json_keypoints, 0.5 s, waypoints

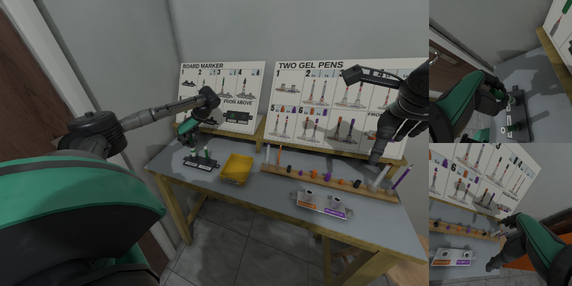R 595 33 227, 0 0 -100, 100 0 0, 96, tips 15 -12 123, 21 106 124, 4 106 125, -13 107 122, -28 104 102. L 421 562 104, 1 0 -100, 66 -76 0, 13, tips 15 -32 124, 25 -60 125, 6 -60 126, -10 -43 56, -22 -42 51. Base. Camera 128 65 493, 53 62 -58, 71 -70 -10
{"right": {"points": [595.5, 32.6, 347.3, 537.4, 32.6, 227.3, 653.4, 32.6, 227.3], "thumb": [14.9, -12.0, 123.1], "index": [21.1, 105.6, 124.2], "middle": [3.9, 106.3, 125.3], "ring": [-12.6, 106.7, 121.6], "little": [-28.2, 104.3, 102.2]}, "left": {"points": [419.9, 561.6, 223.7, 432.0, 549.5, 103.8, 410.1, 574.7, 103.7], "thumb": [15.0, -31.6, 123.9], "index": [24.7, -59.9, 125.3], "middle": [6.3, -60.2, 125.6], "ring": [-10.4, -42.9, 55.8], "little": [-21.9, -41.6, 50.6]}, "base": [0.0, 0.0, 0.000]}

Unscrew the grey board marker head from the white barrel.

{"right": {"points": [595.5, 32.4, 347.3, 537.5, 32.4, 227.3, 653.5, 32.4, 227.3]}, "left": {"points": [420.8, 562.1, 224.0, 424.4, 539.3, 104.1, 418.8, 584.2, 103.9], "thumb": [14.7, -25.0, 124.1], "index": [23.8, -67.9, 125.4], "middle": [6.2, -68.2, 125.7], "ring": [-10.4, -41.9, 57.8], "little": [-21.9, -40.6, 51.6]}, "base": [0.3, -0.1, 0.000]}
